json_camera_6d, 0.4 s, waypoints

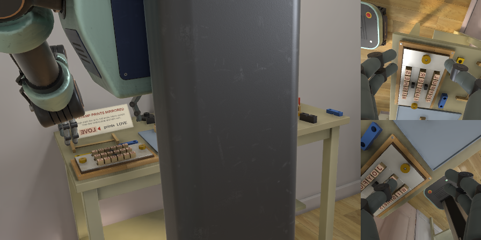R -95 -10 1201, 7 95 31, 97 1 -24, 70, tips 0 -44 146, 12 43 147, -12 43 147. L -342 47 1098, 7 95 30, -54 -22 82, 70, tips 0 44 145, 12 -43 146, -12 -43 147. Base. Camera 479, -7 -95 -30
{"right": {"position": [-0.095, -0.010, 1.201], "rotation": [0.226, -0.319, 0.920, 0.972, 0.008, -0.236], "gripper": 0.070, "thumb": [0.000, -0.044, 0.146], "index": [0.012, 0.043, 0.147], "middle": [-0.012, 0.043, 0.147]}, "left": {"position": [-0.342, 0.047, 1.098], "rotation": [-0.841, 0.221, -0.494, -0.536, -0.219, 0.815], "gripper": 0.070, "thumb": [0.000, 0.044, 0.145], "index": [0.012, -0.043, 0.146], "middle": [-0.012, -0.043, 0.147]}, "base": [0.000, 0.000, 0.000]}

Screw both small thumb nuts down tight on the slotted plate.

{"right": {"position": [-0.080, -0.019, 1.196], "rotation": [0.226, -0.317, 0.921, 0.971, 0.003, -0.237], "gripper": 0.070, "thumb": [0.000, -0.044, 0.146], "index": [0.012, 0.043, 0.147], "middle": [-0.012, 0.044, 0.147]}, "left": {"position": [-0.353, 0.042, 1.083], "rotation": [-0.827, 0.222, -0.517, -0.557, -0.206, 0.804], "gripper": 0.071, "thumb": [0.000, 0.044, 0.145], "index": [0.012, -0.043, 0.147], "middle": [-0.012, -0.043, 0.147]}, "base": [0.000, 0.000, 0.000]}
